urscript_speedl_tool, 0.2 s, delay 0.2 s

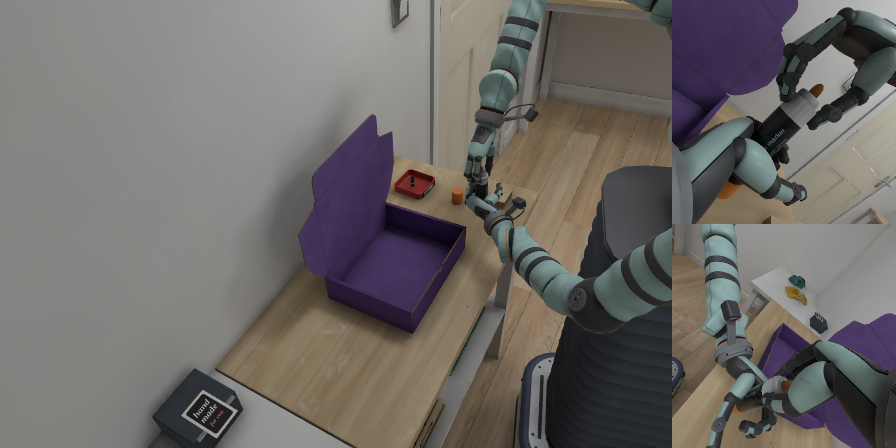R 241 763 946, 6 100 -5, -69 1 -72, 20, tips 17 20 104, 17 53 105, 3 53 105. L 263 823 993, 39 -4 92, 92 -6 -39, 16, tips 7 -7 105, 17 -36 84, 4 -37 81. Base. Camera 1723, -8 67 73, 99 12 0

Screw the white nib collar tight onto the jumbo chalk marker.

speedl(in_tool([0.000, 0.000, 0.000, 0.00, 0.00, 0.00]), a=5) # right
rq_move(237) # right
set_thumb([-0.006, -0.001, 0.000]) # right
set_index([0.000, 0.000, 0.000]) # right
set_middle([0.000, 0.000, 0.000]) # right
speedl(in_tool([0.000, 0.000, 0.000, 0.00, 0.00, 0.00]), a=5) # left
rq_move(70) # left
set_thumb([-0.005, -0.012, 0.003]) # left
set_index([-0.001, -0.022, 0.006]) # left
set_middle([0.000, -0.028, 0.013]) # left
set_base([0.000, 0.000, 0.00])
